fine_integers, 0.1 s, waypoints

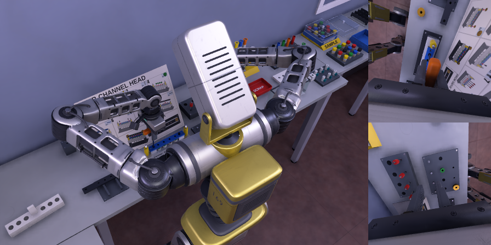R 407 -288 172, 0 0 -100, -100 -3 0, 27. L 345 72 192, 0 0 -100, 100 9 0, 15. Base. Camera -383 428 1216, 54 -37 -76, -53 -84 3
40706,-28842,17164,22568,-21849,-52,2731,34547,7210,19192,21106,23215,7,1504,0,0,0

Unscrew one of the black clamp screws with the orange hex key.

40727,-28839,17200,22633,-21801,-19,2731,34447,7107,19093,8095,30328,54,0,-6,-3,0
